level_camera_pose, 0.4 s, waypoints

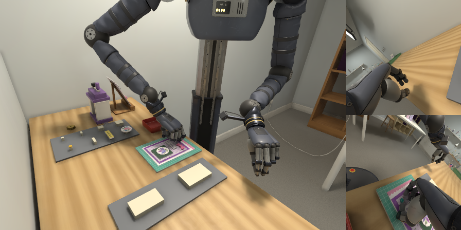R 10 465 679, -1 100 0, 92 1 -40, 12, tips 17 28 106, 18 66 108, 7 44 74, -10 40 64, -21 40 59. L 272 403 439, 1 88 -48, 4 48 88, 13, tips 15 -33 125, 24 -60 126, 6 -60 125, -10 -41 66, -21 -39 60. Base. Camera 477, 1 45 89, 100 -2 0
R503616420499600500592501460012t500500500i500500500m500500500r500500500l500500500 L568601360501588452504548588013t500500500i500500500m500500500r500500500l500500500 B500500500

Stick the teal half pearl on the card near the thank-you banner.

R504613419506600497591493460012r500500502l500499501 Lt500501500
